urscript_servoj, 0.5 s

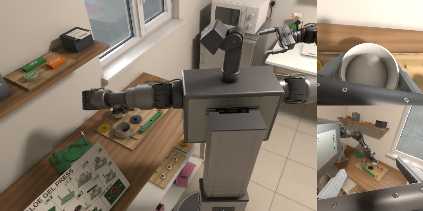R joints 49 66 -7 126 -47 49 -107, 375 -234 556, -4 99 -15, 92 10 38, 110. L joints 47 71 -90 101 -14 -61 -49, 487 594 57, 54 53 -66, 70 -71 0, 100. Torso joints 847. Base. Camera -723 218 1156, 74 6 -66, 2 -100 -7
servoj([0.8470, 1.1540, -0.1178, 2.1975, -0.8203, 0.8609, -1.8647]) # right
rq_move(0) # right
servoj([0.8280, 1.2470, -1.5736, 1.7643, -0.2506, -1.0638, -0.8517]) # left
rq_move(24) # left
set_torso([0.847])
set_base([0.000, 0.000, 0.0000])

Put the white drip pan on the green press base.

servoj([0.8474, 1.1539, -0.1161, 2.2007, -0.8192, 0.8592, -1.8610]) # right
servoj([0.8919, 1.4996, -1.4233, 1.9571, -0.4506, -0.9706, -0.8062]) # left
rq_move(34) # left
set_base([0.000, 0.000, -0.0001])
